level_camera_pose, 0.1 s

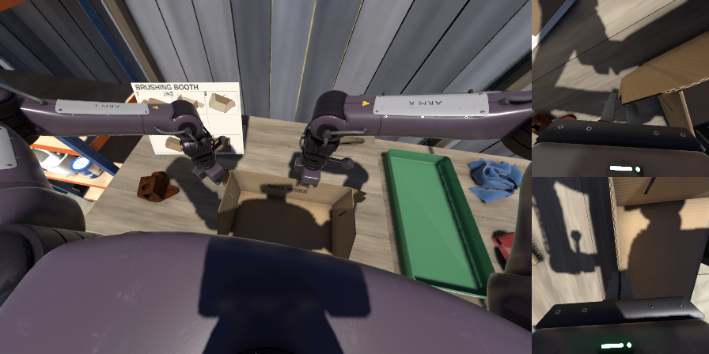R 131 526 283, 0 100 0, -17 0 -98, 2. L -188 582 319, 1 100 0, 74 0 -67, 16. Base. Camera 681, 0 87 50, 100 0 0
R533632321500600500483500402002 L453646330501600500574500433016 B500500500

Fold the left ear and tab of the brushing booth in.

R533633320500600500483500401000 L451646331501600500551499414016
